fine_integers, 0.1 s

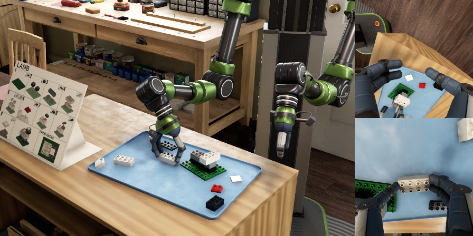R 476 -416 32, 0 0 -100, -44 -90 0, 58, tips 0 -37 145, 12 38 146, -12 38 147. L 573 -50 134, 0 0 -100, 99 -12 0, 42, tips 0 30 130, 12 -29 131, -12 -29 131. Base. Camera 1806 -136 827, -89 -17 -43, -18 98 -1
47605,-41602,3233,30573,-7166,4,5778,0,-3685,14484,1151,3804,14631,-1151,3803,14658,57319,-4975,13364,-23535,-20802,-30,4182,0,2992,12958,1152,-2900,13057,-1152,-2900,13057,0,0,0

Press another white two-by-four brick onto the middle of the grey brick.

47559,-41465,5125,30466,-6028,1307,4278,0,-885,13684,1151,1304,14131,-1152,1303,14158,57313,-4982,13362,-23535,-20801,-33,4183,0,3014,12965,1151,-2859,13047,-1152,-2859,13047,-9,1,1
